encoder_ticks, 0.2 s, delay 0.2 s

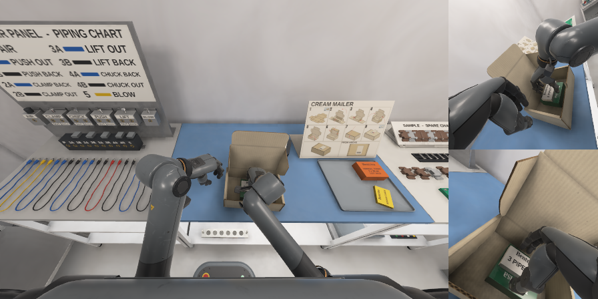R joints -10 17 -37 125 -16 -77 44, 443 -115 926, 2 4 -100, 100 -8 2, 63, tips 17 5 123, 27 85 125, 6 85 124, -16 85 121. L joints -11 -2 -29 144 13 -90 -21, 402 39 1053, 14 -16 -98, -64 74 -21, 21, tips 17 -28 124, 25 -65 125, 6 -66 125, -14 -66 121. Torso joints 763. Base. Head 0 49. Camera 128 0 1515, 66 0 -75, 0 -100 0
1934,2244,1627,3467,1863,1176,2549,63,17,5,123,27,85,125,6,85,124,-16,85,121,1920,2022,1713,3683,2193,1025,1807,21,17,-28,124,25,-65,125,6,-66,125,-14,-66,121,763,0,0,2048,2047,2601

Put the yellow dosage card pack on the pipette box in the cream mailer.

1978,2214,1604,3542,1805,932,2544,74,17,1,124,28,92,125,6,92,124,-17,92,121,1919,2022,1711,3683,2191,1025,1807,21,17,-28,124,25,-66,125,6,-66,125,-14,-66,121,763,0,0,2048,2046,2601
